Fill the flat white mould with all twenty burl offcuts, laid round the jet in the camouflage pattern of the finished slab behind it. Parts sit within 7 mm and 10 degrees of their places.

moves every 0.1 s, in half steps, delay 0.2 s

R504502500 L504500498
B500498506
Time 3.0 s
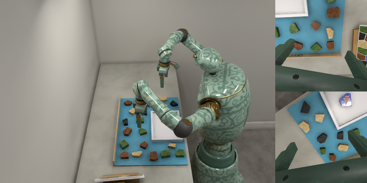C539 R530785629499600500470500405110e568734692 L492781538499600500470500405110e542749487

B498495520
L504500500 B497490537
B496485551
B496483558
B495484558
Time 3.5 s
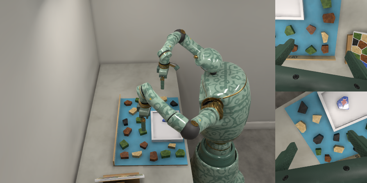C539 R529785623500600500480500402110e560734689 L501781527499600500480500402110e556749482

B496485552
B498489540
R500498500 B499494522
hold
hold
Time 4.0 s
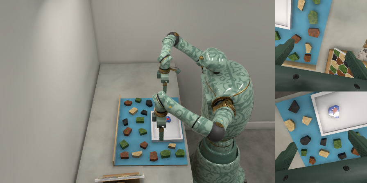C539 R529785612500600500497500400110e548735682 L518781513499600500497500400110e577749479

hold
hold
hold
E498500
E482496
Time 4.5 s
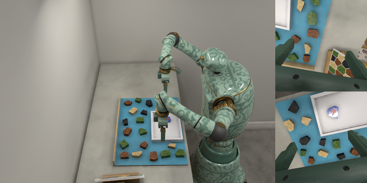C539 R530785612500600500497500400110e548735682 L518781513499600500497500400110e577749479

E455490
E429485
E421484
E435487
hold
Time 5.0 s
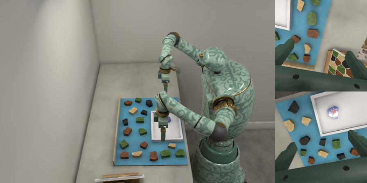C539 R530785612500600500497500400110e548735682 L518781513499600500497500400110e577749479

hold
hold
hold
hold
hold
hold
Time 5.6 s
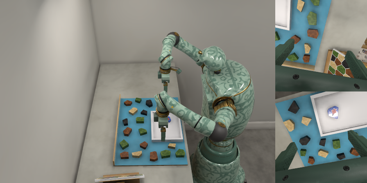C539 R529785612500600500497500400110e548735682 L518781513499600500497500400110e577749479

R500506510500508500500 L494508502500508500460
R497516526500520500500 L486522504500518500500
R494536558500544500500 L466548511500538500500
R491554586500568500500 L451574518500558500500
R487564602500582500500 L441588522500568500500
R488568608500588500500 L437594522500574500500
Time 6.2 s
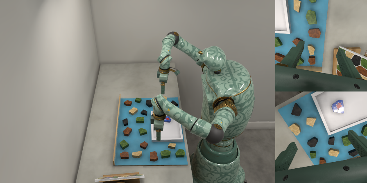C539 R528793624500600500464499407110e549740693 L511791516500600500469500405070e571754480

R490568610502588500500 L435596520500576502500
R490568610502590500500 L435598520502576502500
R488568608500590500500 L435598522502576502500
R487568606500586500500 L437596520500574502500
R491558592502574500500 L445590518500564502500
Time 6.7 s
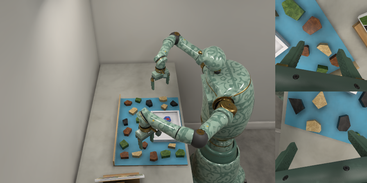C539 R524813654500600499406499466110e559755718 L492818521501600500414501449070e556769487

R492544574502560500500 L456582513500552502500
R495526542502536500500 L476554507500530504500
R499508516502514500500 L490526502500512504500
L498508500
hold
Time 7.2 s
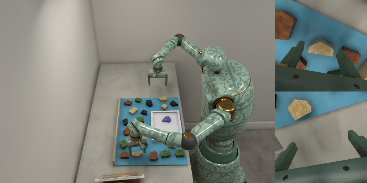C539 R522823671500600500401500512110e567763728 L483836524500600500401500486070e548780494

hold
R502500500 L500498500500500500500
hold
hold
hold
R502498500
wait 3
L500508500
L500518498
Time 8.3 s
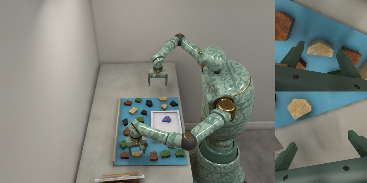C539 R522823671500600500401500512110e567763728 L482836524500600500401500486070e548781494

L500518498
L500514500
hold
R502500500 L502502500
hold
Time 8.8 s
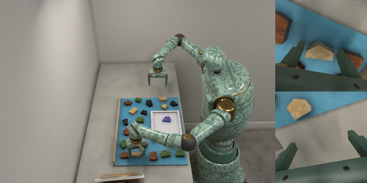C539 R522823671500600500401500512110e567763728 L482840524500600500401500486070e548783495

hold
L500498500
hold
L500498500500498500484
hold
L502498500500500500500
hold
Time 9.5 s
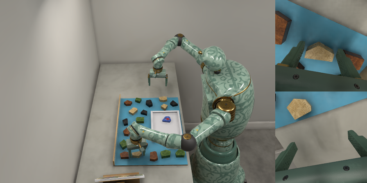C539 R522823671500600500401500512110e567763728 L482840524500600500401500485058e548783495

L502488500
L500472500
L502462502
L504462506
L511470526500502500500
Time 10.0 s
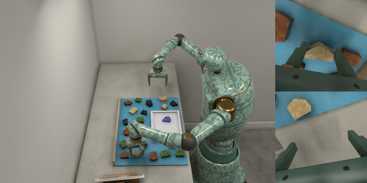C539 R522823671500600500401500512110e567763728 L482835524500600500401500486058e548780495

L524484555500506500500e494482506
L535492581500506500500
L543496599500508500500
L545498607500508498500
L548500611502508498500
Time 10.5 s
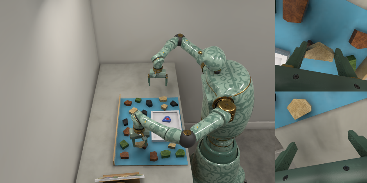C539 R522823671500600500401500512110e567763728 L489831541499600499400499490058e546776497

L548500611502508500500
L548498609502510500500
L546498609500510500500
L546500609500508500500
L548498609502508500500
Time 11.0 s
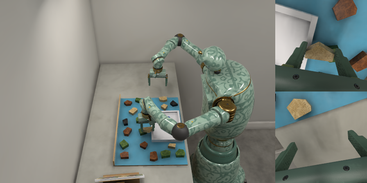C539 R522823671500600500401500512110e567763728 L502831572499600499400499499058e538774510

L548498609502508500500
L545500607502510500500
L543500601500508500500
L535500579500506500500
L522500547502504500500
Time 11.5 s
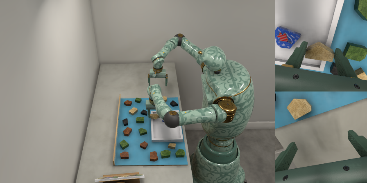C539 R522823671500600500401500512110e567763728 L514832602499600499400500507058e531772532

L511500522502502500500
hold
L500500502
hold
hold
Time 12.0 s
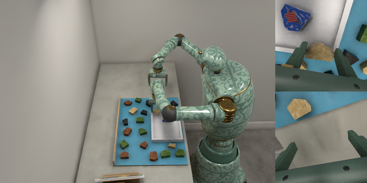C539 R522823671500600500401500512110e567763728 L517832609500600500400500509058e530772538

L502500496
L502504494
L502508496
L500508500
L500512500
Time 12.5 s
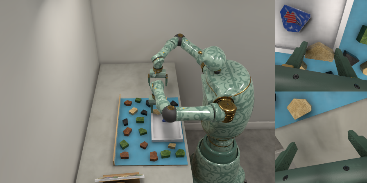C539 R522823671500600500401500512110e567763728 L517833608500600500400500509058e530773537

L500516500
L500514500
L502508502
L502504502
L500500500
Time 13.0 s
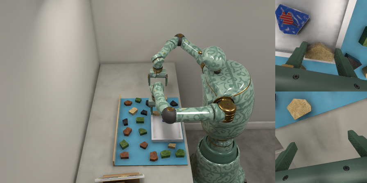C539 R522823671500600500401500512110e567763728 L517837608500600500400500509058e530775538

hold
hold
L502498500500500500510
L502498500500500500504
L500496500
L500482500
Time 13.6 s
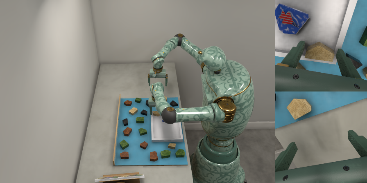C539 R522823671500600500401500512110e567763728 L517837608500600500400500509062e530775538

L500468500500502500500
L500474500500508500500
L494488502500520500500
L486496508500544500500
L478496513500566500500
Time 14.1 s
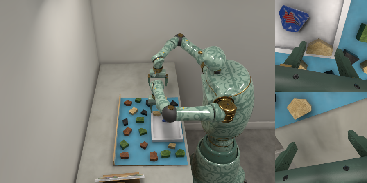C539 R522823671500600500401500512110e567763728 L516832609500600500401500516062e530773538

L474498513500580500500
L472500513502586502500
L472500513502588502500
L472500515500588500500
L472500515500588502500
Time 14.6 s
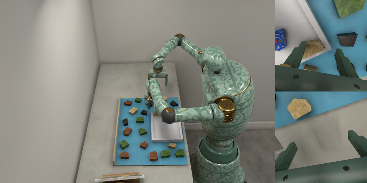C539 R522823671500600500401500512110e567763728 L509831612500600500439500580062e530781543

L472500515500588502500
L472500513500588502500
L474502513502584502500
L478512513502574500500
L480522509500560502500
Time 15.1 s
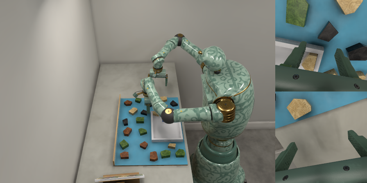C539 R522823671500600500401500512110e567763728 L501832616500600500519500598062e531789551

L490520506500536502500
L498514502500514502500
L500506500
hold
hold
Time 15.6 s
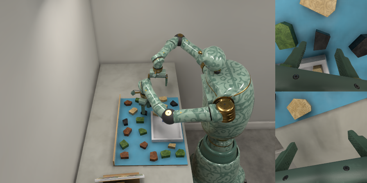C539 R522823671500600500401500512110e567763728 L498836618499600500547500588062e532793555

L500510498500500500479
L500520498
L500520498
L502516500
L502508500
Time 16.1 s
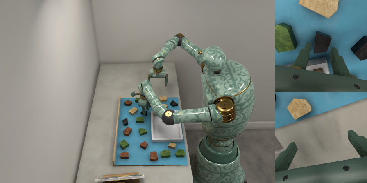C539 R522823671500600500401500512110e567763728 L497840617499600500547500588041e532796554

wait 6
L502498500
hold
hold
L500498498500500500485
hold
hold
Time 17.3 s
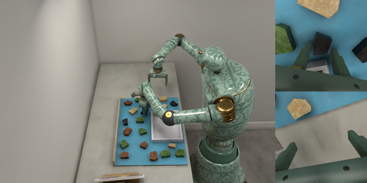C539 R522823671500600500401500512110e567763728 L498841617499600500547500588041e532796554

L502500500
hold
hold
L502496500
L502480500500500500496
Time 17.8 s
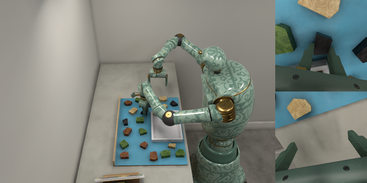C539 R522823671500600500401500512110e567763728 L498841617499600500547500588029e532796554

L502462500
L504454498500496500500
L508454492500490500500
L527468473500470498500
L546486452500446498500
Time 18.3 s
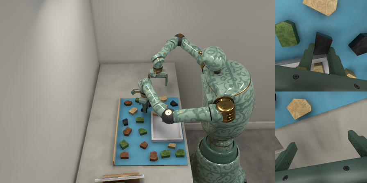C539 R522823671500600500401500512110e567763728 L499832616499600500544500590029e531790553

L562494438500430498500
L572498430500418498500
L576500426500414498500
L576500426498414496500e515470413
L576498426498414496500
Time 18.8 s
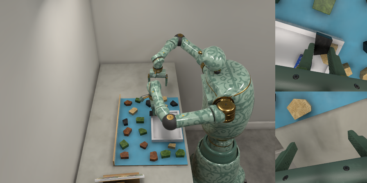C539 R522823671500600500401500512110e567763728 L515830600498600501478499598029e531783529

L576498426500412498500
L578498425500412498500
L578500425498414496500
L572502430498418496500
L564502438500426498500
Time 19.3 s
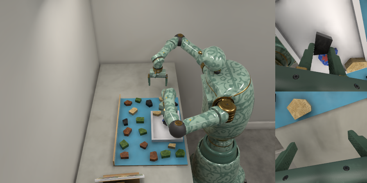C539 R522823671500600500401500512110e567763728 L538830578499600500410499543029e540773507

L547500456500448498500
L525500475500470498500
L510500490
L504500498
L502500500498500500500
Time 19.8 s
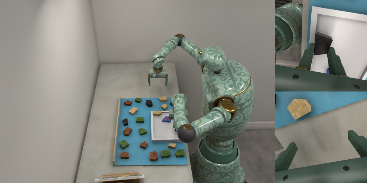C539 R522823671500600500401500512110e567763728 L546830569500600501401500510029e547769497

hold
hold
L500500500
L498504502
L500510502
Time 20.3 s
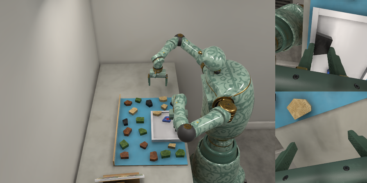C539 R522823671500600500401500512110e567763728 L546831569500600500401500510029e546769498

L502514500
L502520500
L502524500
L502520500
L502514500
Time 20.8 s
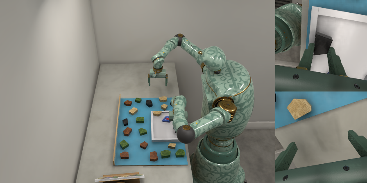C539 R522823671500600500401500512110e567763728 L546835570500600500401500510029e546772498

hold
hold
hold
L502498500500500500524
hold
L500500500
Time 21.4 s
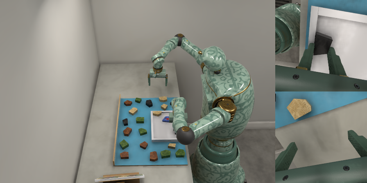C539 R522823671500600500401500512110e567763728 L546837570500600500401500510030e545774498

hold
L500490500
L502472500
L496468496500502500500
L486482490500508500500
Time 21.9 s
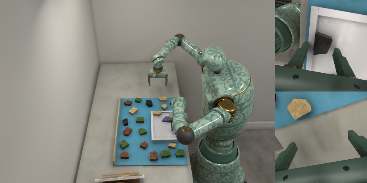C539 R522823671500600500401500512110e567763728 L546836570500600500401500510053e546772498

L461492481500520500500
L431496468502534500500
L409498457502546502500
L398500449500552502500
L394500447498554502500
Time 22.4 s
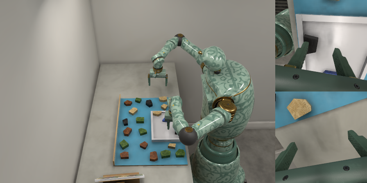C539 R522823671500600500401500512110e567763728 L532832563500600501406500535053e550774492

L394500449500556502500
L394500449500556502500
L392500447500554504500
L402508451500550504500
L417518461498542502500
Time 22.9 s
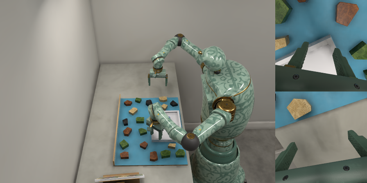C539 R522823671500600500401500512110e567763728 L503831548500600501437499577053e549780493

L443522474498530502500
L472518487500516504500
L492510496
hold
hold
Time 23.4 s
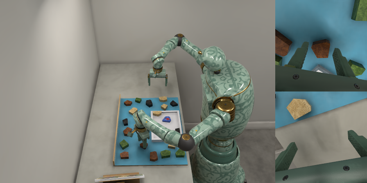C539 R522823671500600500401500512110e567763728 L489836542500600501457499590053e547785497

L500500500
hold
L502504500
L502516502
L502522502
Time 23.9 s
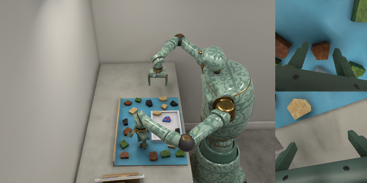C539 R522823671500600500401500512110e567763728 L489837542499600501456499590053e547786497

L500520500
L500512500
L502504500
hold
hold
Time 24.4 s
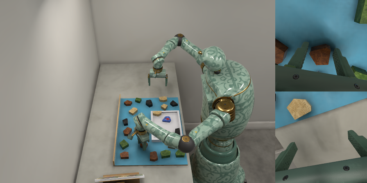C539 R522823671500600500401500512110e567763728 L489841542499600501457499590053e547788497

hold
L500498500500498500485
hold
hold
hold
L502488500
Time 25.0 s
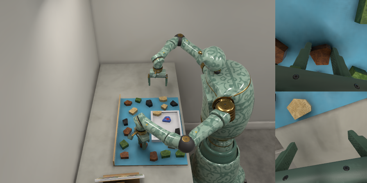C539 R522823671500600500401500512110e567763728 L489841542499600501456499590042e547788497

L502470500
L502458502
L506454504
L524460511498496500500
L553476526498492498500
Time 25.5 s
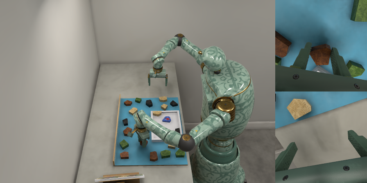C539 R522823671500600500401500512110e567763728 L490833542499600501456499590042e547784496

L577490540500486498500
L596498547500482498500
L604500553500482498500
L606500555500482498500
L606500553502482498500
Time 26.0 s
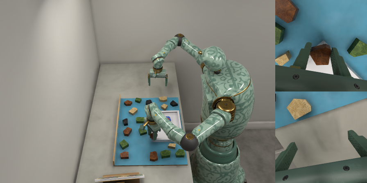C539 R522823671500600500401500512110e567763728 L514830555499600499443500582042e550779492

L600500549500482498500
L579502539500486498500
L549502526500492498500
L524502513
L510500504
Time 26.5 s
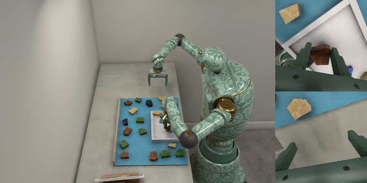C539 R522823671500600500401500512110e567763728 L533831565499600499433500575042e548776494

hold
hold
hold
L500502500500498500500
L502504500
L502510500
